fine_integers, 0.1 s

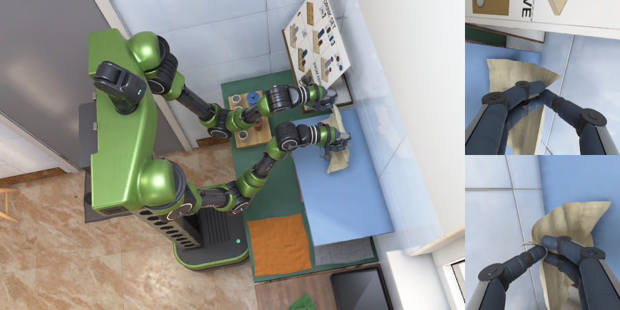R 657 -82 523, 63 -3 -78, -78 5 -63, 0, tips 0 -4 141, 12 7 144, -12 7 144. L 657 88 523, 62 6 -78, 78 7 62, 0, tips 0 4 141, 12 -5 144, -12 -5 144. Base. Camera 350 -612 1825, -6 40 -91, 98 -16 -13
65712,-8211,52350,-17815,18879,-6626,0,0,-417,14111,1151,691,14405,-1152,652,14386,65690,8752,52257,17621,19264,6761,0,0,449,14135,1152,-517,14414,-1151,-494,14417,0,0,0

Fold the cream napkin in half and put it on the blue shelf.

68134,-8271,50059,-17300,18495,-6849,0,0,1094,13232,1152,-647,13732,-1152,-613,13779,68171,8747,49946,17439,18896,7481,12,0,-1181,13187,1152,844,13740,-1151,878,13752,10,-3,-1
